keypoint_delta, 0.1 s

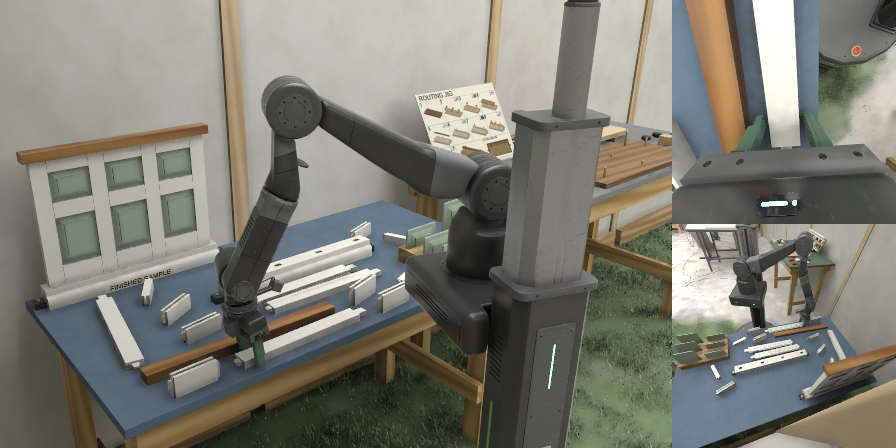R -187 807 1258, 11 99 9, 63 0 -78, 55. Base. Camera 821, 0 37 93, 100 0 0

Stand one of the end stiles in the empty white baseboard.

R499500500503499496498499503
